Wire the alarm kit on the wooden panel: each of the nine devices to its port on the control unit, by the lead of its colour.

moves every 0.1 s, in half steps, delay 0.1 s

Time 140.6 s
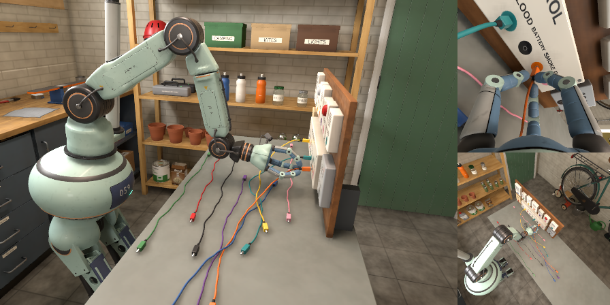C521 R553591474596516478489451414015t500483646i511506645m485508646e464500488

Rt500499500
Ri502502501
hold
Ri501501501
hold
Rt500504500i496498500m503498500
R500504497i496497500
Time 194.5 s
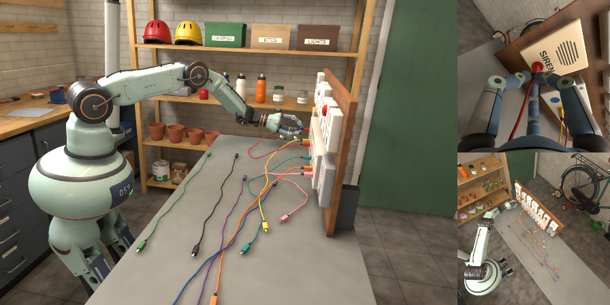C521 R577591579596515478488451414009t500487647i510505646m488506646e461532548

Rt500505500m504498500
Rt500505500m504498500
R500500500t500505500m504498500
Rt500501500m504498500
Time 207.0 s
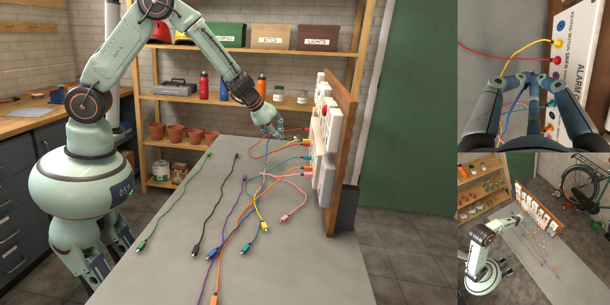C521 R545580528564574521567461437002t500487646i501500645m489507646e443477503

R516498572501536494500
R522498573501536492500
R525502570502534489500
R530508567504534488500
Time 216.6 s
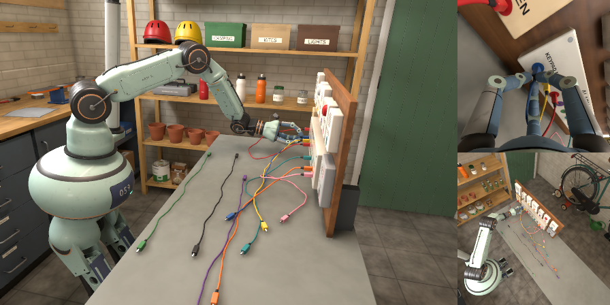C521 R570593553596515478488451414018t500482646i515509646m486508646e464517535

R481482504t500497501i505502501m492504501
R478474503i500500501m497502501
R473464507t500501500m501499500
R465456505
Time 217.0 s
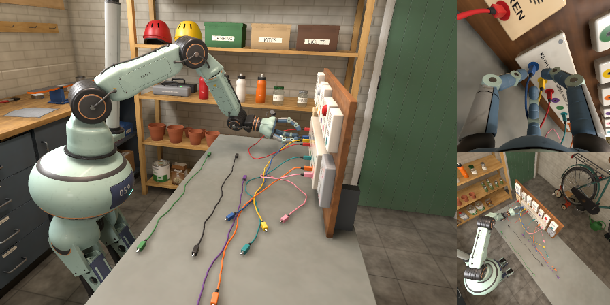C521 R565587554596515478488451414028t500479647i519511647m479512647e460510535

R453450496503508500500m503498500
R447450481506518501500
R444464449508530504500
R442478418511540505500
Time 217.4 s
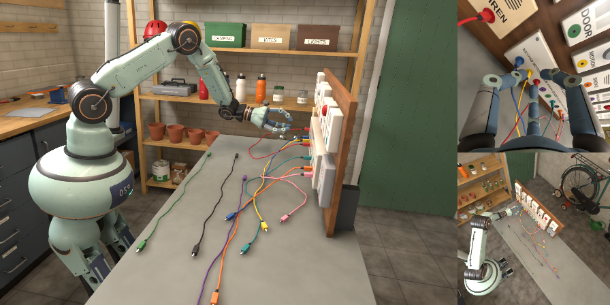C521 R554577548593518467478454414025t500479647i518510647m482510647e454499534

R443490403512548504500
R448498395513554505500
R452502394515556504500
R455504395515556504500
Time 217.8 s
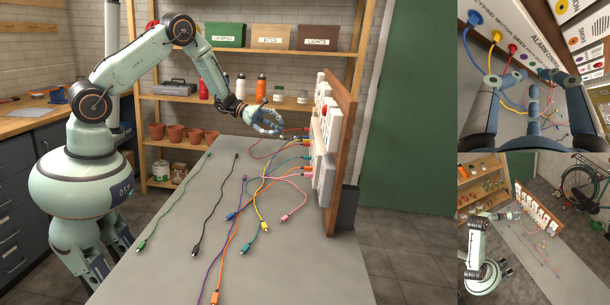C521 R542577526575526439449462423025t500479647i518510647m482510647e451494530

R457506398516556506500
R459508401516558506500
R462508402515558507500
R463510399515558507500
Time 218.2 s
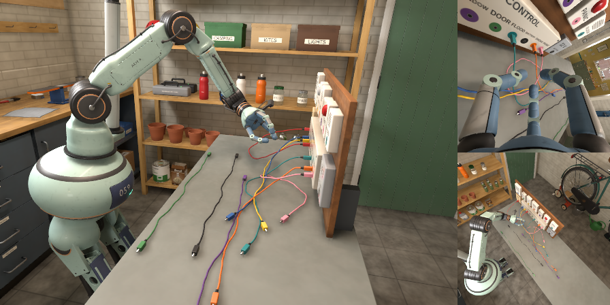C521 R532578503543537418423467445025t500479647i518510647m482510647e454493524

R464510401516556506500
R465512402516554506500
R463514399515556504500
R463516396515556504500
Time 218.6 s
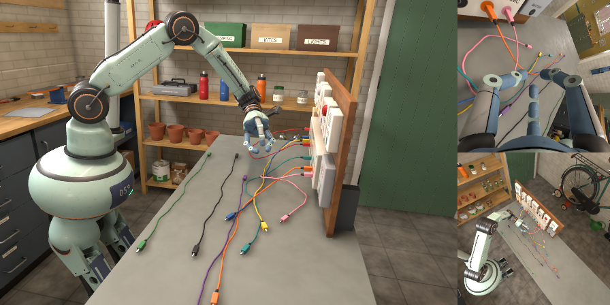C521 R523581481505549413408469477025t500479647i518510647m482510647e458494514

R462518395515554507500
R461520393515552507500
R462526395515550504500
R464532401512546504500
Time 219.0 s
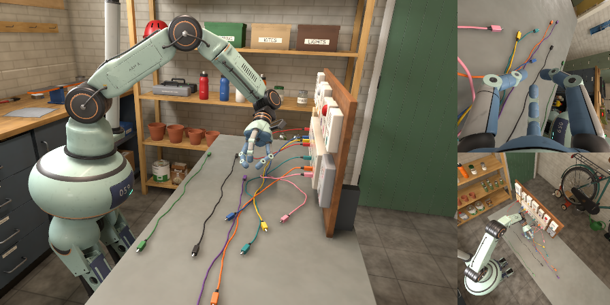C521 R513586458470558424407466510025t500479647i518510647m482510647e463498499

R468540417511538505500
R475546437510530503500
R484550460507524503500
R494550482504518502500
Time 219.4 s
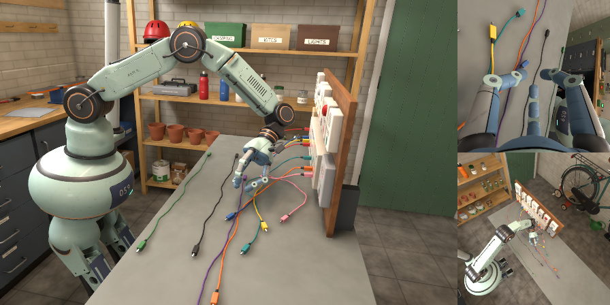C521 R507596444451562438413461530025t500479647i518510647m482510647e468507488

R501544494503510500500
R500534500
R500516500
R500504500
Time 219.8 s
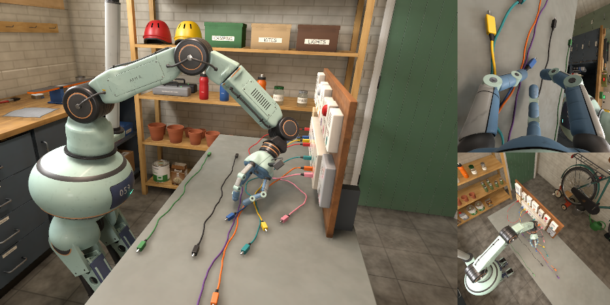C521 R507603444448562442414461534025t500479647i518510647m482510647e471513486

hold
hold
R500500500500502500500
hold
R500500500500500500500
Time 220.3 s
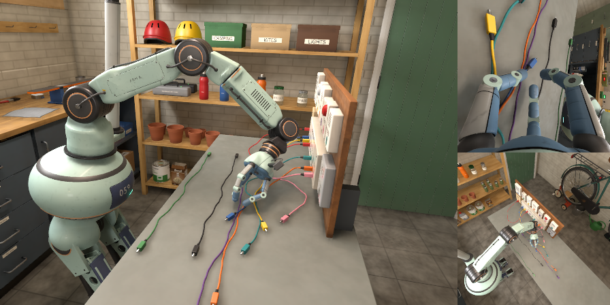C521 R507603444448563442415461534025t500479647i518510647m482510647e471513486

hold
R500500500
R495502493
R492502486500498500500
R489502481
R485504476498496501500
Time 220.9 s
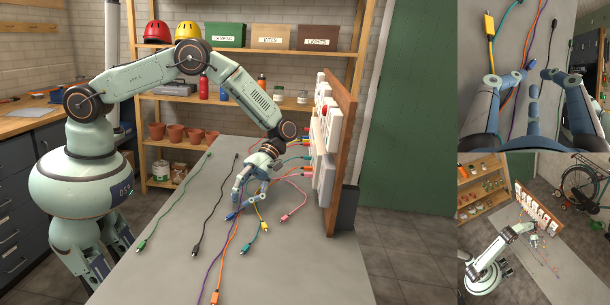C521 R506604441449563441414461533025t500479647i518510647m482510647e470512485

R484508474
R484512474500496500500
R488516479500496500500
R492520489500496500500
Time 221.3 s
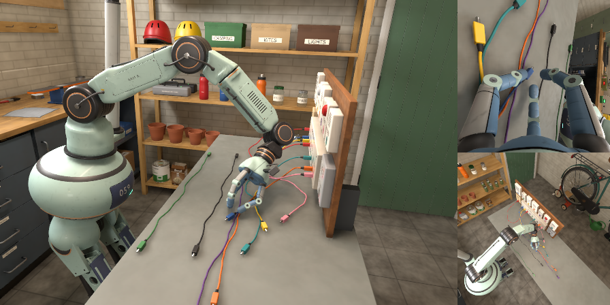C521 R503606436450562440413461531025t500479647i518510647m482510647e469511482

R497518495
R499514498
hold
R497506500498500501500
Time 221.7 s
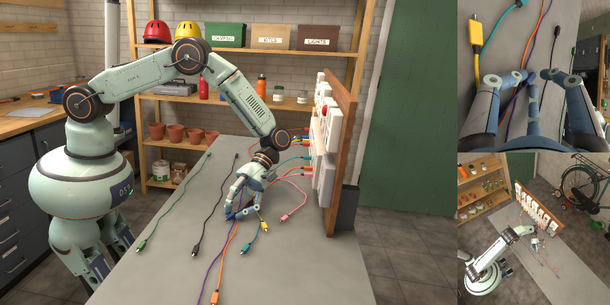C521 R503609435451562439413461530024t500480646i518510647m482510647e470512482

hold
hold
Rt500498501
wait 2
Rt500503501i495497500m505497500
R497506500
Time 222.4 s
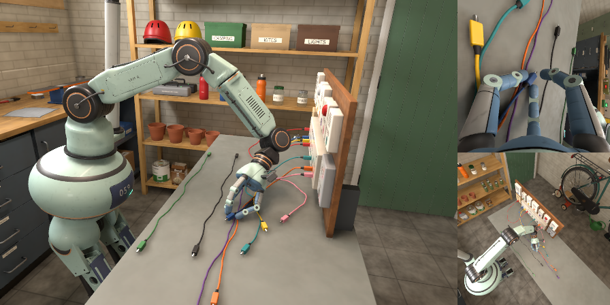C521 R503609435451561438413461530024t500481646i518510647m482510647e470512482

R497508500t500504501i495497500m505497500
R497508500t500504500i495497499m505497499
R496508501t500504500i495497499m501500499
R496508501t500499500i495497499
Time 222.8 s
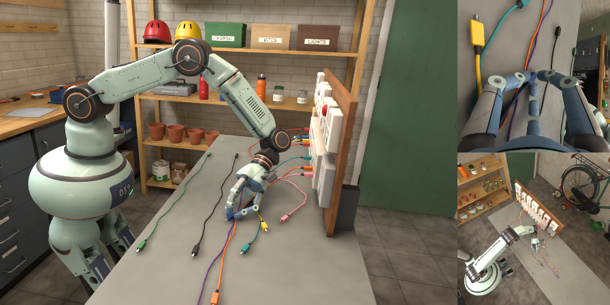C521 R503610434451561438413461530012t500486646i512507647m487508647e470513482

R496508501i496498500
Ri496498500
Ri496498500m500499500
Ri496497500
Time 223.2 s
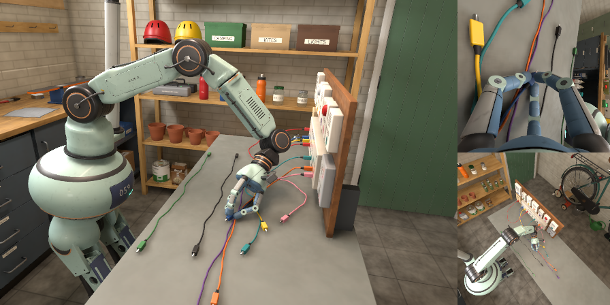C521 R503610434451561438413461530009t500487645i507504647m487509647e470513482

Ri496497500
Ri496497500
Ri499499500
Rt500502500i495497497m505496498
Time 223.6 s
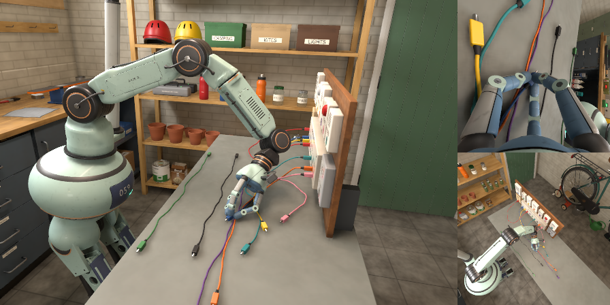C521 R503610434451561438413461530007t500486645i504502647m486509647e470513482

Rt500504499i492496495m508494496
Rt500505498i491495494m509494495
Rt500506498i490495494m510494495
Rt500506497i489494492m511493494
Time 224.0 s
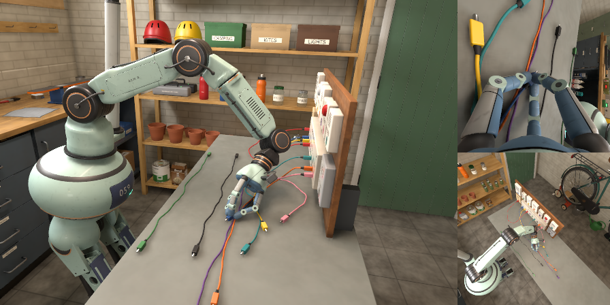C521 R503610434451561438413461530005t500487645i503502647m488508646e470513482

Rt500507497
hold
hold
R497498502
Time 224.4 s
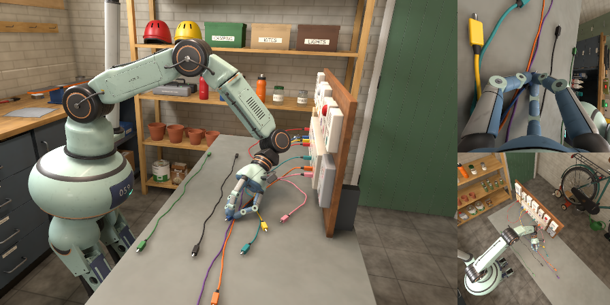C521 R502610434451561438413461530004t500488645i503501646m488508646e470513482

R495492503
R492488506
R488490511
R485496513
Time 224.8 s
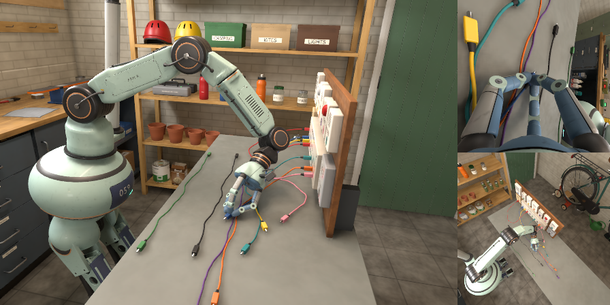C521 R501608436451561438413461530002t500487646i500500644m488508646e469510483

R485502513
R490508510
R495510506
R497508502
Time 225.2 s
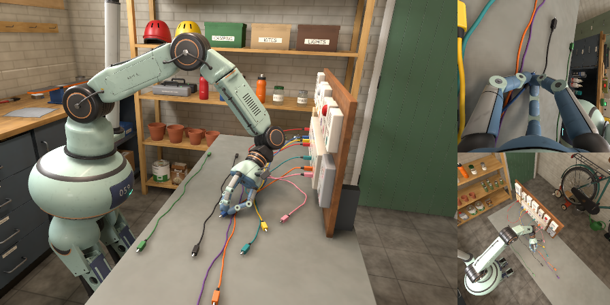C521 R498609438451561438413461530002t500487646i500500644m488508646e469509484

hold
hold
Rt500505497i494497496m508495496
Rt500502499i498499499m503498499
Rt500499500i501501500m499501500
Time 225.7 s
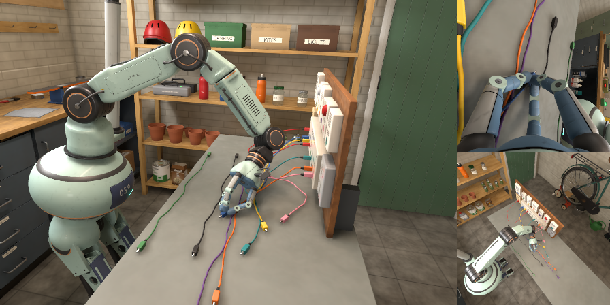C521 R498609438451561438413461530002t500487646i501500644m488508646e469510484

Rt500497500i503502500m497502500
Rt500495500i505503500m495502500
Rt500491500i517510501m492504500
Rt500494501i515509502m496501500
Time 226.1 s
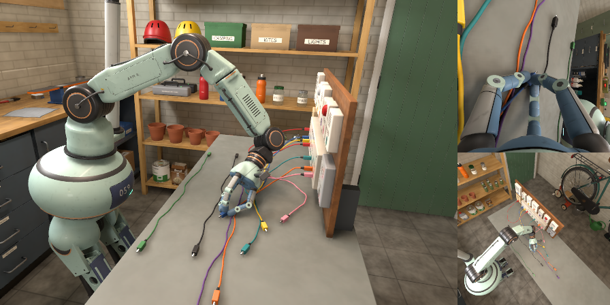C521 R498610438451561438413461530010t500483646i504502644m485510646e469510484

Rt500497501
Rt500498501
Rt500498501
Rt500497501
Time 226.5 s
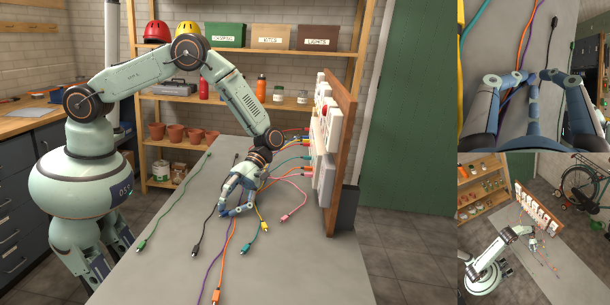C521 R498609438451561438413461530024t500481646i518510646m482511646e469509484

Rt500497502
hold
Rt500496502
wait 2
R503504500t500504500i497498500m504498500
R504506499
R504506499t500504500i496498500m504498500
R503504500t500504500i496498500m504497500
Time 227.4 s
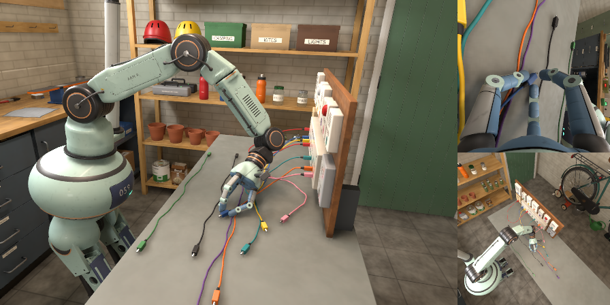C521 R499610438451561438413461530018t500485646i515509646m485509646e469510484

R500506500t500504500i496498500
R498506501t500499500i496498500m499499500
Ri496498500
Rm498499500
